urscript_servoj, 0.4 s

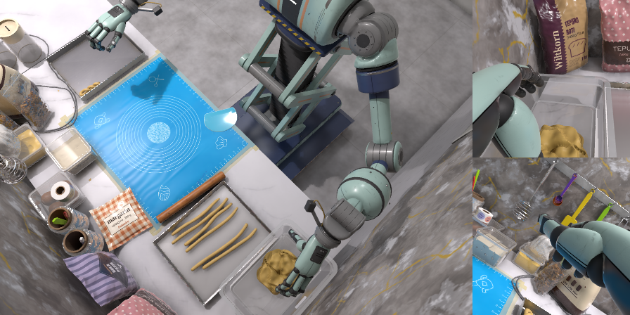R joints 29 85 -39 126 14 -36 74, 554 -359 157, 56 6 -82, 82 8 57, 0, tips 64 95 80, 23 80 105, 5 84 111, -14 78 106. L joints 22 44 10 98 42 -74 38, 602 479 120, 32 -33 -89, -84 -53 -11, 96, tips 15 29 113, 21 -122 113, 4 -123 115, -13 -123 111. Torso joints 291. Camera 730 434 1063, -23 -25 -94, -73 68 0
servoj([0.5049, 1.4754, -0.6797, 2.2023, 0.2411, -0.6235, 1.2860]) # right
rq_move(255) # right
set_thumb([0.064, 0.095, 0.080]) # right
set_index([0.023, 0.080, 0.105]) # right
set_middle([0.005, 0.084, 0.111]) # right
set_ring([-0.014, 0.078, 0.106]) # right
servoj([0.3925, 0.7667, 0.1726, 1.7151, 0.7360, -1.2985, 0.6612]) # left
rq_move(0) # left
set_thumb([0.015, 0.029, 0.113]) # left
set_index([0.021, -0.122, 0.113]) # left
set_middle([0.004, -0.123, 0.115]) # left
set_ring([-0.013, -0.123, 0.111]) # left
set_torso([0.291])

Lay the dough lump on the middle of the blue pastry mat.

servoj([0.5032, 1.4769, -0.6794, 2.2036, 0.2384, -0.6231, 1.2893]) # right
set_index([0.023, 0.080, 0.104]) # right
set_ring([-0.014, 0.079, 0.106]) # right
servoj([0.4584, 0.7301, 0.0422, 1.5423, 0.6342, -1.2380, 0.6151]) # left
set_thumb([0.015, 0.030, 0.113]) # left
set_middle([0.004, -0.124, 0.115]) # left
